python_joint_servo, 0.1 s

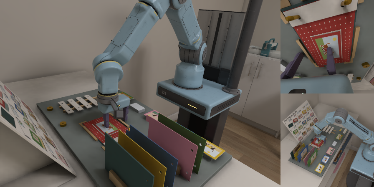R joints -18 48 -15 97 8 44 70, 600 72 35, 0 0 -100, 100 1 0, 68. Torso joints 505. Base. Camera 902 559 410, -61 -67 -41, -76 65 6
arm.servo_j([-0.309, 0.838, -0.268, 1.690, 0.133, 0.763, 1.230])
arm.gripper.move(0.068)
torso.move(0.505)
base.move(0.000, 0.000, 0.000)

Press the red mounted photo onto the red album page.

arm.servo_j([-0.313, 0.824, -0.274, 1.690, 0.123, 0.782, 1.228])
